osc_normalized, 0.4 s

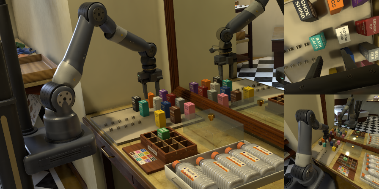R 535 87 117, 0 -1 -100, 100 -7 0, 51. Base. Camera -308 -1479 700, 43 85 -31, 87 -48 -10

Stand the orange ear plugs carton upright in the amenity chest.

[0.245, 0.569, -0.017, 0.000, 0.000, 0.000, 0.08, 0.000, 0.000, 0.000]
